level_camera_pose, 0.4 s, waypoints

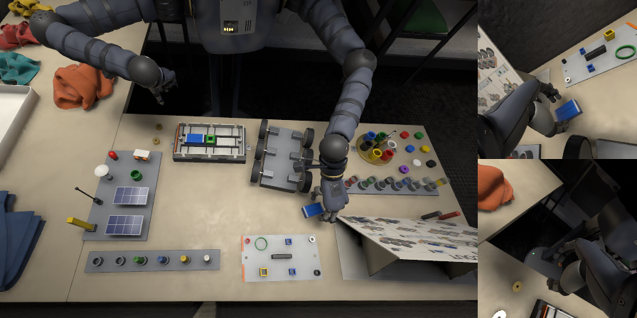R -227 611 559, 0 100 0, -1 0 100, 43, tips 15 18 124, 24 76 125, 7 76 125, -10 40 66, -21 39 59. L 297 694 195, 0 100 0, -27 0 96, 48, tips 15 -16 124, 23 -78 125, 6 -78 125, -10 -40 66, -21 -39 59. Base. Camera 744, 6 89 46, 100 -6 0
R443653390500600500499500600043t500500500i500500500m500500500r500500500l500500500 L574673299500600500473500596048t500500500i500500500m500500500r500500500l500500500 B500500500

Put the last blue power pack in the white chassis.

Rm500499500 L574680299500600500472500596035t500493500i500507500m500507500
